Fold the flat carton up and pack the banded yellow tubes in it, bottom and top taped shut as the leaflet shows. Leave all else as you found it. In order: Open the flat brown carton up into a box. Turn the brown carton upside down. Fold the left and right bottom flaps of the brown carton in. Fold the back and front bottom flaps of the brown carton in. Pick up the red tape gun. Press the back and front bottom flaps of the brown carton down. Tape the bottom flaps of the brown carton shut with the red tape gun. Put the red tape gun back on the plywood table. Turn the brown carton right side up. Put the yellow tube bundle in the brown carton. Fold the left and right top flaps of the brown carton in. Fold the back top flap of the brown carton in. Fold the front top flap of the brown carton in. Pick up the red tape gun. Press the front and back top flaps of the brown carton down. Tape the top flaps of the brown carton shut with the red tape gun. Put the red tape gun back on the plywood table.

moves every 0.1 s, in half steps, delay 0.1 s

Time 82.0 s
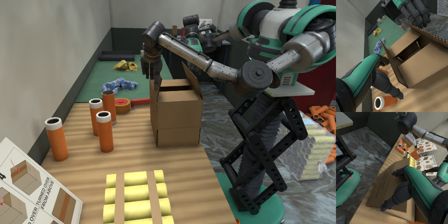C528 R532577502500600500512500401096t515488623i521602626m504606626r488607621l476602603e560564593 L490579458499600500512500401096t515512623i518395624m504394625r487393622l472397603e564557411

R452522495l495501500 L534518505
R456528495r497500500l499500500 L534524507
R462536497l501501500 L532534505i506499500
R468540499r496500501 L528540505i506501501
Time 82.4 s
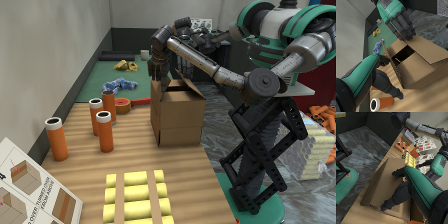C528 R524581501501600499512499401096t515488623i521602626m505606626r491607621l470604603e558565590 L496581458499600501512501401096t515512623i517391622m504394625r487393622l472397603e569561407

R476544501 L522544506i507502502
R482542500r495499501 L516544504i507504502
R488530500m497499500r498499500 L510534504i506505502
R494512502r500499500 L504516502i505506502
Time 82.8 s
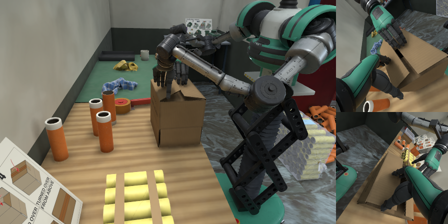C528 R519588500500600499512499401096t515488623i521602626m506607625r487607622l472603603e558567588 L501588459499600502512502401096t515512623i521390622m504394625r487393622l472397603e573566405

R502492502m497498500 L496496498
R510474502r501500500 L490478496i502503501
R518464502m498497501 L482468496i501502501
R524462503m499497501 L478466496i500501500
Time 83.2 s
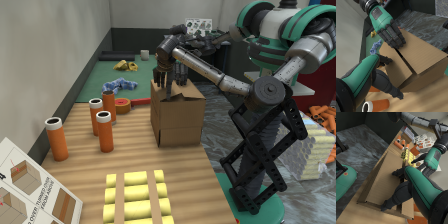C528 R519587500500600499511499401096t515488623i521602626m503608625r487606622l472603603e558567589 L500587459499600501511501401096t515512623i524396625m504394625r487393622l472397603e572565405

R530462505 L474468497
R532466505m501501500r501500500 L472470497i499499500
R530474503 L474476497i499496499
R522484502m501501500 L480484498i498495498
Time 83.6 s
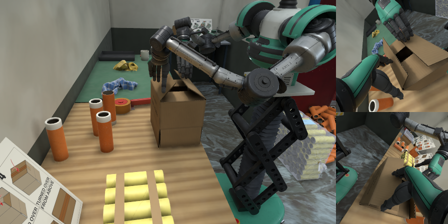C528 R525579501500600499511500401096t515488623i521602626m503605626r487607622l472603603e558565590 L495580459500600500511500401096t515512623i524399626m504394625r487393622l472397603e567560408

R512492502 L490492500i498498499
hold
R502498500 L500498498i499497499
hold
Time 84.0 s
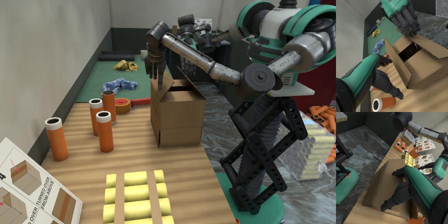C528 R528577501500600500511500401096t515488623i521602626m504606626r488607622l472603603e558564591 L493578458500600500511500401096t515512623i521398625m504394625r487393622l472397603e565558410

hold
hold
R504488510498502500500 L502486494500498500500t500499500i500501500r500504500l500501500
R504474522498508500500t500502501i500502500m500498500r500497500l500499500 L506472486500492500500t500490503i500506502m500503501r500505500l500502501
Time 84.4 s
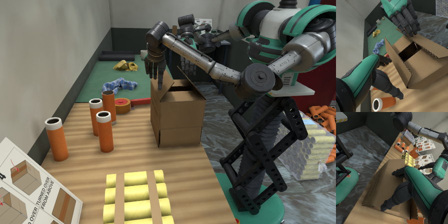C528 R528577501500600500511500401096t515488623i521602626m504606626r488607622l472603603e558564591 L492578458500600500511500401096t515512623i521395624m504394625r487393622l472397603e565558410

R487462540496528504500t500506502i500499500 L516468482500472500500t500499501i500502501m500502500r500501500
R465456555494550506500t500516504i500493502m500495501r499495500l500498501 L526476481500448500500t500499501m500503500r500501500l499498499
R447452563492566508500t500503501i500499500m500496500 L534482481500430500500
R437452565490574508500t500507501i500496501m500499500r500495500l499500500 L536486483500422500500t500501500i500498499r500501500
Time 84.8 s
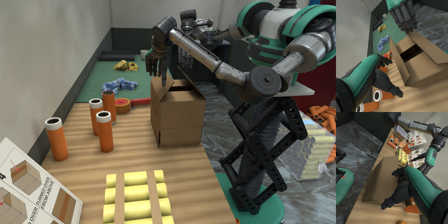C528 R525570509498600497492497400092t515495625i521600626m504604626r488603622l473599605e563560599 L495573455500600500530500405095t515508624i521400626m504397626r487396622l473401605e569559404

R429452566490578510500t500518502i500490502m500496500l499500500 L534490483502420500500
R429454566490578510500t500499499i500503499m500497500r500496500l499498501 L534492485502418500500t500501500i500497499m500499500r500499500l500498499
R429454566490578510500t500495498r500496500 L534492485502418498500
R429458566490578508500i500506497m500497499r500495500l500498501 L534492485500422498500t500501500r500499500
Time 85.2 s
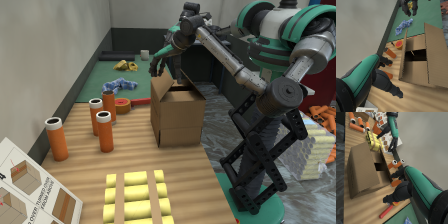C528 R511560522489599494441488420072t515508627i521590628m504599626r488598622l472596606e570554608 L502570451499600500577501436095t515509624i521401626m504397625r487397622l472399604e580564395

R431478558488580506500t500498499i500499498m500496500r500496500 L528492487500434498500
R435506549486580504500t500502499i500496498m500496499r500495500l500497501 L520494492500450500500
R441540537482578502500t500503500i500499499m500495500 L510498496500474500500
R443566529478578502500t500503500i500497500m500495500r500495500l500496501 L502500498500492498500
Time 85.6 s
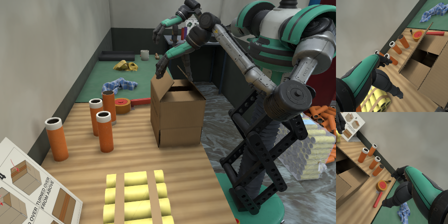C528 R496556535481598494408480465079t515500625i521592626m504595625r488593622l473593608e570552609 L508569449499600500598501478096t515510624i521399626m504397625r487396622l472398604e584565392

R445582525476578501500t500504500i500495500m500495500l500497501
R447584523476578501500m500495500r500495500l500495501
R447584523476578501500t500503500i500496500m500495500r500496500e481550452 L500500500500500500500
R447584523476578501500t500504500i500495500m500495500r500495500l500495500
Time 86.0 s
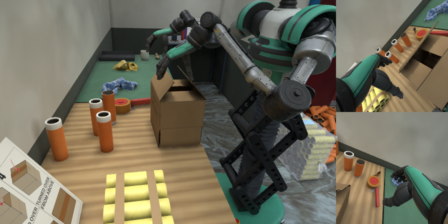C528 R485570541476596489405479523069t515504625i521588625m504589625r488587622l473589609e569561604 L508569448500600500598500482096t515510624i521399626m504397625r487396622l472398604e584565393

R447584523476578501500t500504500i500495500m500495500r500496500
R448584521476578499500t500506500i500495500m500495500r500495500l500496500
R448584521476578499500t500504500i500495500m500495500
R450584519478574498500t500504500i500495500m500495500r500497500l500497500
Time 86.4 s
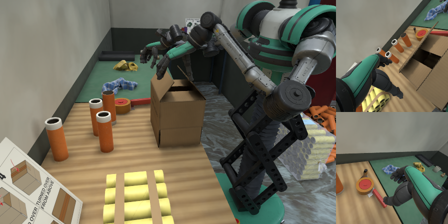C528 R473587546469594487432488573059t515509625i521582625m504582625r488582622l473583609e564571591 L508569448500600500598500482096t515510624i521399626m504397625r487396622l472398604e584565393

R460588513484556500500t500504500e479522438
R470590505490534500500t500504500e489516456
R480594498496516500500t500507499i500496499m500498499e499518468 L502498502
R486596494t501516498i500492499m500496499e505518474
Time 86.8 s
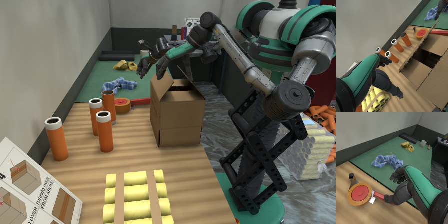C528 R464604549464593489467499594049t515514625i521578625m504578625r488579622l473580609e560576578 L508569448500600500598500482096t515510624i521399626m504397625r487396622l472398604e584565393

R490598492t500501500i500501500m500501500e507518476
R490592492t500496501m500502501e505514474
R492576494e501510476
R494558494
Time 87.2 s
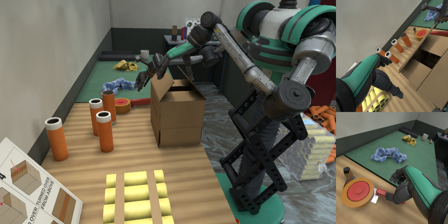C528 R461624549464593489469499595042t515520624i521576625m504577625r488579622l473580609e560579573 L508569448500600500598500482096t515510624i521399626m504397625r487396622l472398604e583565393

R498532494
hold
hold
R502500500
